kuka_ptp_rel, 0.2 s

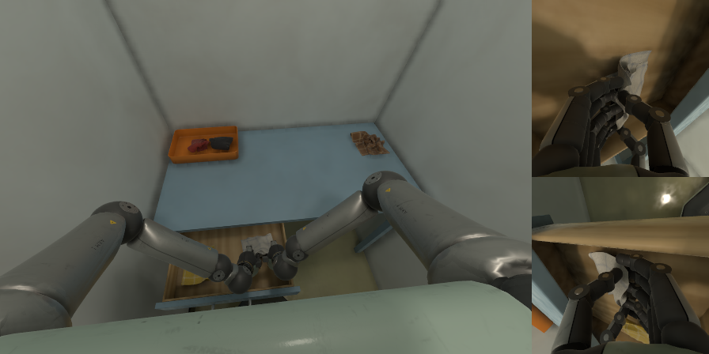R joints 60 18 -133 100 -19 -60 -30, 368 -61 739, 45 9 -89, -89 3 -45, 0, tips 0 -6 142, 23 3 144, 0 12 148, -23 6 145. L joints 56 16 -134 98 -2 -64 -40, 362 26 740, 51 -15 -85, 86 8 51, 0, tips 0 5 143, 23 -5 144, 0 -13 148, -23 -2 145. Torso joints 870. Base. Head -6 53. Camera 129 -7 1588, 60 -6 -80, -10 -100 0

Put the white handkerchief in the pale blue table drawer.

R: PTP_REL {A1 -2.10, A2 0.15, A3 -0.09, A4 -1.26, A5 3.22, A6 -0.47, A7 -3.16}
R: GRIP(0.0)
L: PTP_REL {A1 -0.90, A2 -1.26, A3 -1.60, A4 -1.46, A5 1.75, A6 -0.03, A7 0.13}
L: GRIP(0.0)
